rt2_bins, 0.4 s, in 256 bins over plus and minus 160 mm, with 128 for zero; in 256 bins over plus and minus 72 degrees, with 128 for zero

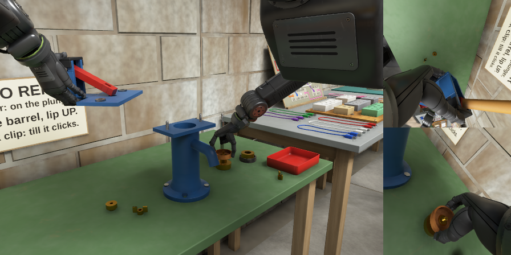R 546 -142 55, 0 0 -100, 88 48 0, 54, tips 13 6 105, 20 72 105, 5 72 105, -8 35 47, -18 35 43. L 516 334 349, 75 -66 -7, 12 3 99, 81, tips 13 10 103, 19 -95 102, 4 -94 105, -9 -96 100, -24 -82 89. Base. Camera -193 462 414, 81 -52 -27, -55 -84 -2

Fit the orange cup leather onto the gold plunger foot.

0 128 128 120 128 128 128 128 128 128 128 128 128 128 128 128 128 128 128 128 128 128 128 128 128 128 128 128 128 11 128 128 128 128 128 128 128 128 128 128 128 128 128 128 128 128 128 128
